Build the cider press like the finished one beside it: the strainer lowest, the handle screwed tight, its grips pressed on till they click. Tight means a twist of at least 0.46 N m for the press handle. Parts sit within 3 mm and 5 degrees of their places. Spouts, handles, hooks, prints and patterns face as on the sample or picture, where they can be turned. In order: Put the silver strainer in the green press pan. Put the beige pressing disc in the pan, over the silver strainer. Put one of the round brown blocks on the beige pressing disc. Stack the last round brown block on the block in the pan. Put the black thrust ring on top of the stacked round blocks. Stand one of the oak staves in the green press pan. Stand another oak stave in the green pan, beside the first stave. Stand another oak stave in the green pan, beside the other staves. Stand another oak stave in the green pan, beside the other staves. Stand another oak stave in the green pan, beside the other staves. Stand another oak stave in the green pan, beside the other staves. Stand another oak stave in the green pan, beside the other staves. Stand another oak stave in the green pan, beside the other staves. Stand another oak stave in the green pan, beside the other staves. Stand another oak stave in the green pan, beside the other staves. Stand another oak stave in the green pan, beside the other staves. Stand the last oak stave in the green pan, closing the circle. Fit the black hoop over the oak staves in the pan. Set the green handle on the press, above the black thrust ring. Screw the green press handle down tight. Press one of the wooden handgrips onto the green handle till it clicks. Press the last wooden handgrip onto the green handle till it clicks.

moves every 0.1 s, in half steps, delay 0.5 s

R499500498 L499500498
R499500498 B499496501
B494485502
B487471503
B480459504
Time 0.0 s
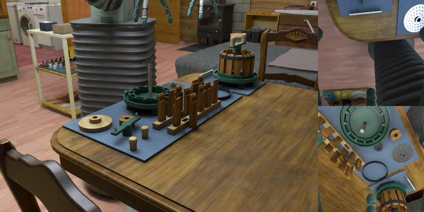C522 R491537549500600500523500597142t500418647i571541647m429541647e429502528 L554541646500600500478500403142t500582647i571459647m429459647e544484714

B476452505
B474449505
B475451505
B479458504
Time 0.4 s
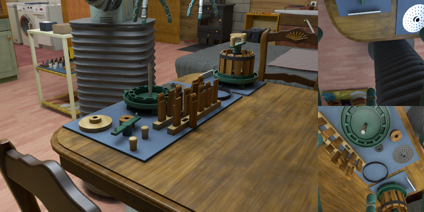C522 R489536545499600499522501598142t500418647i571541647m429541647e425503523 L552541643499600499478499402142t500582647i571459647m429459647e539484710

L510502507 B485469503
B492483502
hold
hold
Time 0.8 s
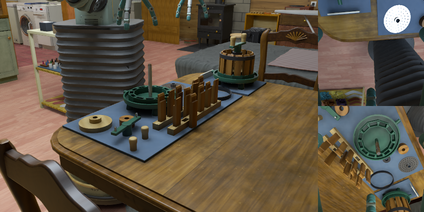C522 R473537525500600500521500598142t500418647i571541647m429541647e412503505 L534540624500600500479500402142t500582647i571459647m429459647e524484693

hold
hold
hold
hold
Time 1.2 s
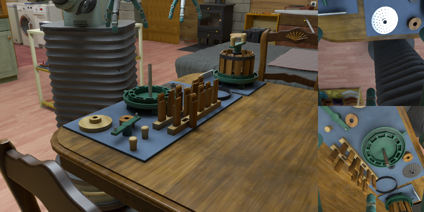C522 R468538517500600501520499598142t500418647i571541647m429541647e407502497 L529541615500600501480501402142t500582647i571459647m429459647e517484686

hold
hold
hold
hold
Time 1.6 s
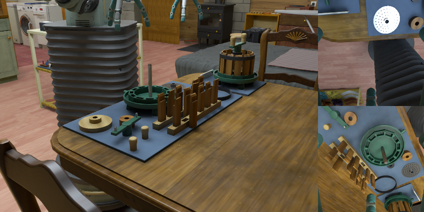C522 R470537520500600500520500598142t500418647i571541647m429541647e407502497 L530541618500600500480500402142t500582647i571459647m429459647e518483687

hold
hold
R501504511t500503500i497498500m503498500 L495498513
R509512524500498500500t500512500i490494500m510494500 L496498529
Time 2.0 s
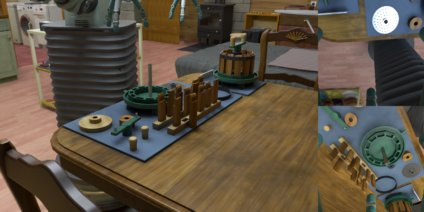C522 R469537519500600500520500598142t500418647i571541647m429541647e407502497 L530541617500600500480500402142t500582647i571459647m429459647e517483687

R519526546500496500500i490494500m510494500 L494498558
R528536564500494500500t500510500i491495500m509495500 L490498584
R534546579500494500500t500507499i491495499m509495499 L488498603
R538552586502492499500t500506500i491495500m509495500 L485498611
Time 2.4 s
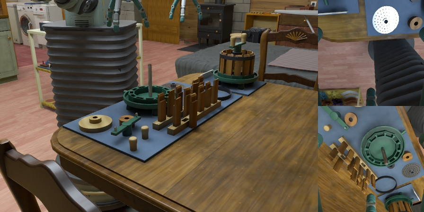C522 R469537519500600500520500598142t500419647i570540647m430540647e407502497 L529541618500600500480500402142t500582647i571459647m429459647e518483687

R539556588502492499500t500505500i491495500m509495500 L486498612
R539556588502492499500t500506500i490494500m510494500 L484498613
R538554586502492499500t500507500i490494500m510494500e583478517 L484498613
R538554586502492499500t500508500i490494500m510494500 L484498613
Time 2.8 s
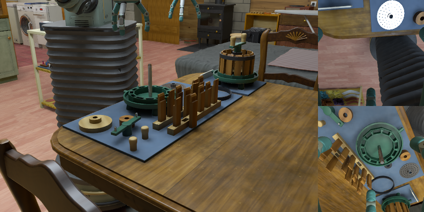C522 R473543528500600500517501599119t500432647i558534647m442534647e413500497 L528541629500600500480500402142t500582647i571459647m429459647e517483699

R538554586504492498500t500508500i490494500m510494500 L484498609
R539556588504492498500t500508500i490494500m510494500 L486498602
R538556586502492499500t500508500i490494500m510494500 L489498580
R540556585502492499500t500508500i489494500m511494500 L491498557
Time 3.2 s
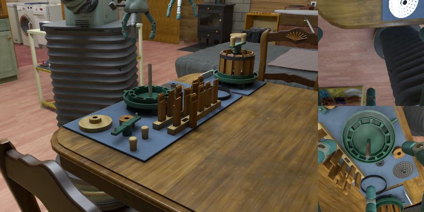C522 R480552541499600500513500599099t500438647i548528647m452528647e422498498 L526541646500600500480500402142t500582647i571459647m429459647e515483713

R538558582502492499500t500511500i495497500m505497500 L494498529
R537560580502492499500t500512500i495497500m505497500
R536564578502494499500t500512500i497498500m503498500
R534568577502492499500t500502500e591530553
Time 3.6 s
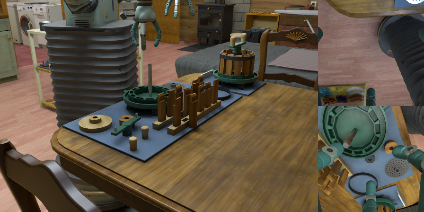C522 R487563558500600501508499600072t500449647i535520647m465520647e443496504 L524541666500600499480499402142t500582647i571459647m429459647e508485734

R534570577504492498500t500508498i487493496m513493496
R533570575502492499500t500504500i499500500m501500500
R534570573502492499500t500509498i491495497m509495497
R534572573501492497500t500502501i505503502m495503502 L497498499
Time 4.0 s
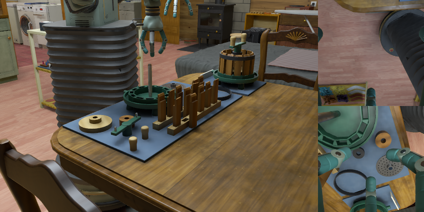C522 R494573572499600501503499600053t500463647i528516647m472516647e460499512 L524541670500600500480500402142t500582647i571459647m429459647e506485738

R535572570501492497500i504502501m496502501
R540572567501492497500
R548572559502494499500
R553572552502494499500
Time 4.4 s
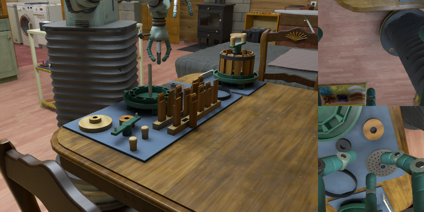C522 R500586585499600502498498600039t500469646i522513646m478513646e475506522 L524541670500600500480500402142t500582647i571459647m429459647e506485738

R554570541502494499500
R550564532502494499500
R533544518
R515522508501498497500
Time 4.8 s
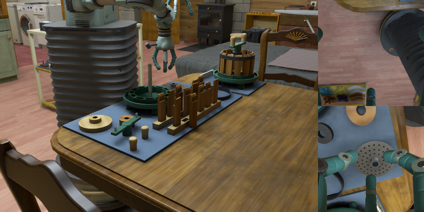C522 R506597596500600502494498600044t500470647i526515646m474515646e483513531 L524541670500600500480500402142t500582647i571459647m429459647e506485738

hold
hold
hold
hold
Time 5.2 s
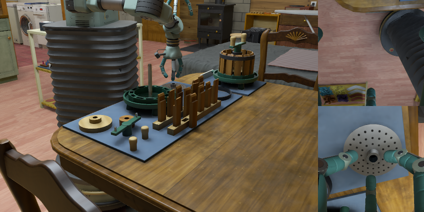C522 R516610603499600503491497600044t500470647i526515647m474515647e491524542 L524541670500600500480500402142t500582647i571459647m429459647e506485738

hold
hold
R496494497 L496494497
hold
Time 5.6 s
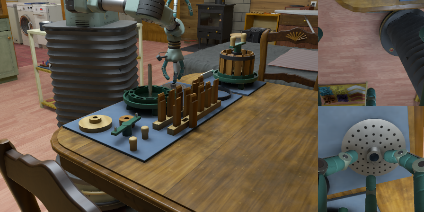C522 R517611604500600503490497599044t500470647i526515647m474515647e491525542 L523541670500600500480500402142t500582647i571459647m429459647e506485738

hold
hold
L497498499
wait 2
R497506499t500503499i497498499m503498499
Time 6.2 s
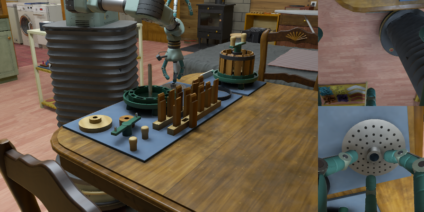C522 R517610603500600503490497599044t500470647i526515647m474515647e491525542 L524541670500600500480500402142t500582647i571459647m429459647e506485738

R497514499t500507498i492496498m508496498
R498530496t500503499i497498499m503498499
R498538496t500499501i501501501m499501501e502524508
R499538498t500497501e502522510
R500528500
R497516499
hold
R497500499
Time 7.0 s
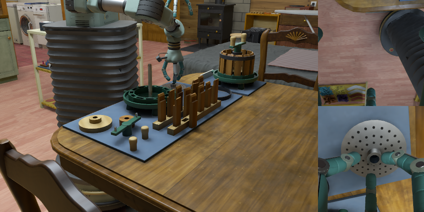C522 R517614603500600503491497600034t500474645i521512645m479512645e491527542 L523541670500600500480500402142t500582647i571459647m429459647e506485738

Rt500504500i496498500m504498500
Rt500512500i489494500m511494500
Ri489494500m511494500
Rt500502500i497498499m503498499
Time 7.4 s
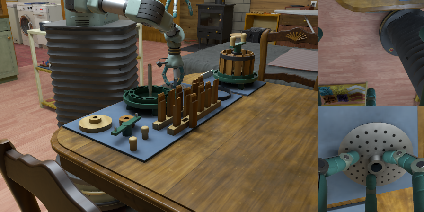C522 R517619603500600503490497599041t500471646i524514647m475514647e491529543 L523541670500600500480500402142t500582647i571459647m429459647e506485738

Rt500502497i492496495m507496495
Rt500506495i486492491m514493491
Rt500512494i481490489m519490489
Rt500509496
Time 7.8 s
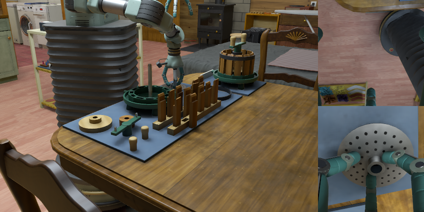C522 R517619603500600503490497599034t500475647i522513647m478513647e491530543 L523541670500600500480500402142t500582647i571459647m429459647e506485738

hold
Rt500505498
R496490497i482494491
R495466489m517494491
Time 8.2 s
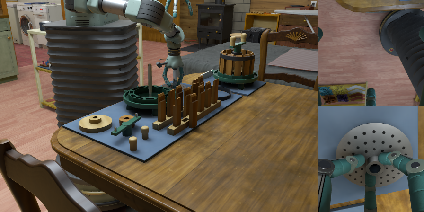C522 R517619603500600503490497599023t500482644i519509646m481509646e491530543 L524541670500600500480500402142t500582647i571459647m429459647e506485738

R491436476
R484412448
R477400422m518494491
R471396405
R469396400501500502500i482495491
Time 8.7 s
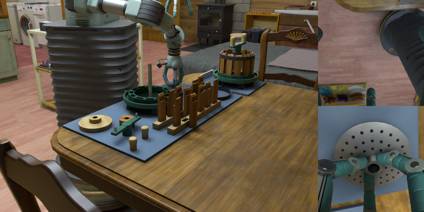C522 R517618603500600503490497600019t500486643i518507645m482507645e491529543 L524541670500600500480500402142t500582647i571459647m429459647e506485738

R468398398
R469400400e421432429
R469400400m518495491e414432434
R469400400t500505497e410436440
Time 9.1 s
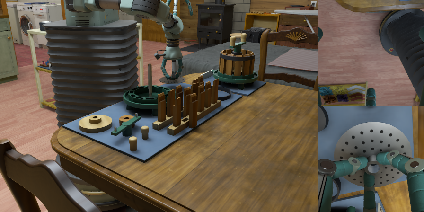C522 R514603592500600503490497599019t500486643i518507645m482507645e484518531 L524541670500600500480500402142t500582647i571459647m429459647e506485738

R468402398e406444445
R465408397
R453432394
R439458392i481495491
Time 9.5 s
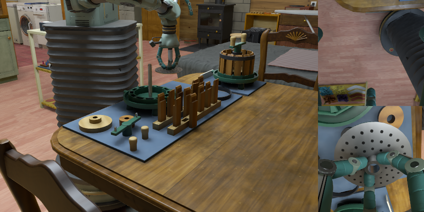C522 R509588577500600503490497599019t500486643i518507645m482507645e474509521 L523541670500600500480500402142t500582647i571459647m429459647e506485738

R424484394
R423496406
R443500438
hold
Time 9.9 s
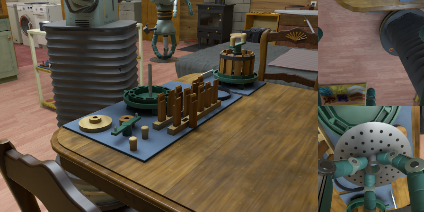C522 R503571557500600503490497599019t500486643i518507645m482507645e453498508 L523541670500600500480500402142t500582647i571459647m429459647e506485738

R490498493i481496491
hold
hold
hold
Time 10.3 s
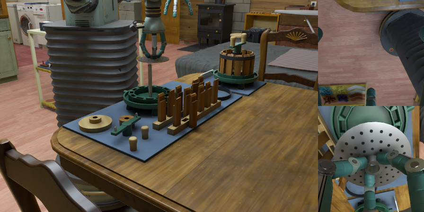C522 R491570541500600504491496599019t500486643i518507645m482507645e434501500 L523540670500600500480500402142t500582647i571459647m429459647e506485738

hold
R497502499502500499500t500504498
R497512499504500500500
R497520499
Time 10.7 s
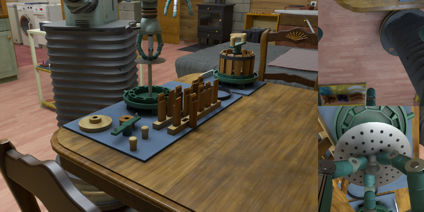C522 R490570540499600503490497599019t500486643i518507645m482507645e432502500 L524541670500600500480500402142t500582647i571459647m429459647e506485738

R498526501504500500500
R498538501509500500500
R497554499513500500500e498524496
R496566497525500502500
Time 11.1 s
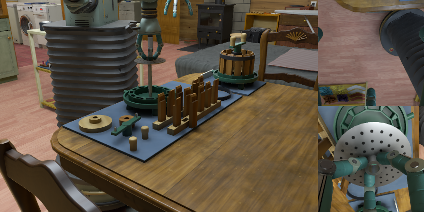C522 R490571540499600504490496599019t500486643i518507645m482507645e432502499 L523541670500600500480500402142t500582647i571459647m429459647e506485738

R497572495532500503500
R499574494538500502500m519495491
R499576494538500502500
R498572496536500501500
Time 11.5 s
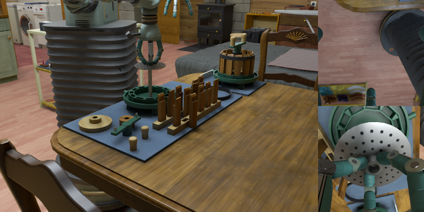C522 R490578540499600509490491599019t500486643i518507645m482507645e432506499 L523541670500600500480500402142t500582647i571459647m429459647e506485738

R498566496529500500500i480496491
R499556498518500501500t500503499
R497546499i480496490
R498540501t500502500i480495490m520495490
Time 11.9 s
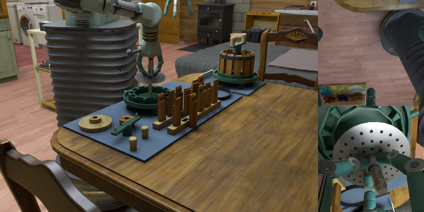C522 R490591540497596529491471595019t500486642i518507645m482507645e430513498 L523541670500600500480500402142t500582647i571459647m429459647e506485738

R498538501
R498532501
R496526502
R499514503
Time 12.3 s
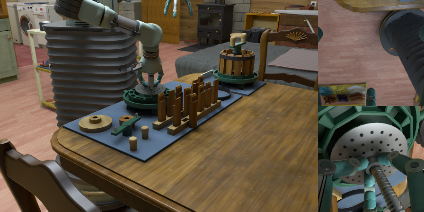C522 R490601540496591541491459591019t500487641i518508646m482508646e430518498 L523541670500600500480500402142t500582647i571459647m429459647e506485738

hold
Rt500501500
hold
Ri479495489
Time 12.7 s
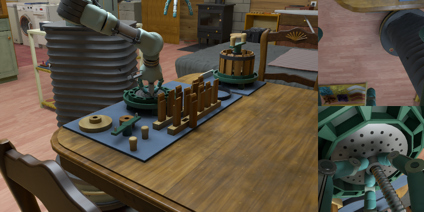C522 R490608539496591542491458590019t500487642i518508646m482508646e433521498 L523541670500600500480500402142t500582647i571459647m429459647e506485738

Rm520495489
Ri489497495m511497495
Rt500500501i500499500m500499500
Rt500498500i501501500m499501500
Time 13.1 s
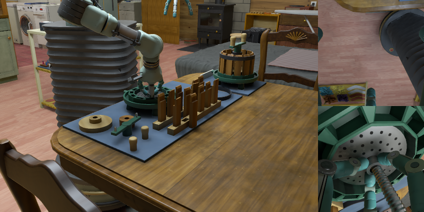C522 R490608539496591542491458590019t500488642i518508646m482508646e433521498 L523541670500600500480500402142t500582647i571459647m429459647e506485738

Rt500497500i502502500m498502500
Rt500496500i502503500m497503500
Rt500495501i503503500m497503500
R496500502t500494501
Rt500494501m498501500
Rt500493501
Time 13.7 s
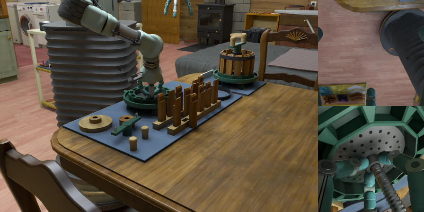C522 R490608539496591542491458590021t500487642i520508646m481508646e433521498 L523541670500600500480500402142t500582647i571459647m429459647e506485738

hold
R496500500t500493502
R496496500t500492502
R496488500
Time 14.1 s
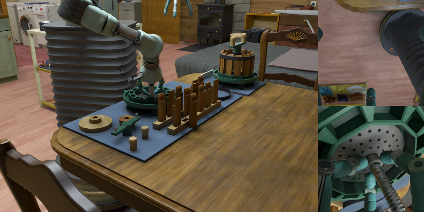C522 R490608540496591542491458590027t500486641i523511646m478511646e433521498 L523541670500600500480500402142t500582647i571459647m429459647e506485738

R496478502t500492503
R496460502496500500500e496478497
R499436503493500499500t500499502
R497416504484500499500t500499501i500501500m499501500
R497406504472500497500t500498502i500502500m499502500
R498402505461500496500t500497502
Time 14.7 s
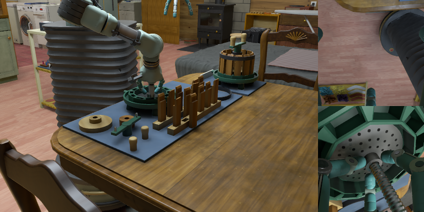C522 R490608540496591542491458590031t500481642i524512646m477511646e433521498 L523541670500600500480500402142t500582647i571459647m429459647e506485738

R498402505454500495500t500497502m500502501
R498398505456500496500t500498501
R497394504463500497500e516438510
R482406486475500498500t500492500i507504500m493504500
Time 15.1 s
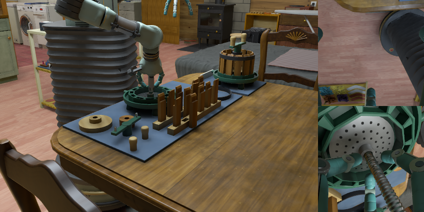C522 R490597540496593538491462592035t500476644i524512646m476512646e430515497 L523541670500600500480500402142t500582647i571459647m429459647e506485738

R458436458484500499500t500492500
R434474429t500493500
R417510413
R412538406498500501500
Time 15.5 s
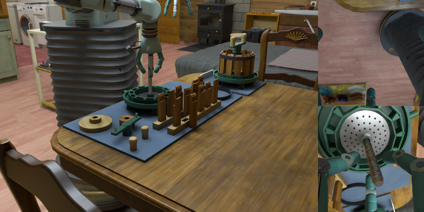C522 R490581540499599513490486599038t500473647i524513646m476514647e431506498 L523541670500600500480500402142t500582647i571459647m429459647e506485738

R415560407
R418572410
R420580414496500500500
R418580414
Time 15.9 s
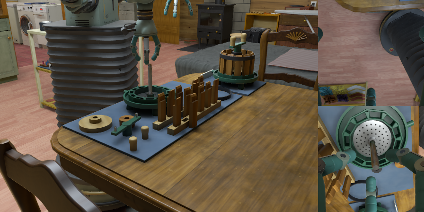C522 R483571532500600504490496599053t500465647i530517646m470517647e418507497 L524541670500600500480500402142t500582647i571459647m429459647e506485738

R417580413496500500500
R417580417496500500500e422534521
R414580425
R414576443496500500500
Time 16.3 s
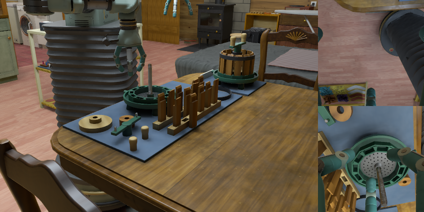C522 R471579518500600504490496599055t500465647i530517646m469518647e404516496 L523540670500600500480500402142t500582647i571459647m429459647e506485738

R416566466
R432548487
R459526497
hold
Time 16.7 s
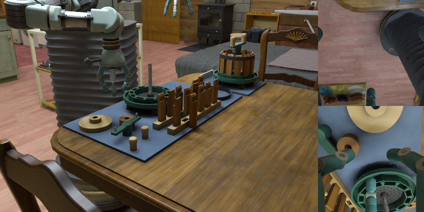C522 R456595501500600502490498599055t500465647i530517646m469518647e385526500 L523541670500600500480500402142t500582647i571459647m429459647e506485738

hold
hold
hold
hold
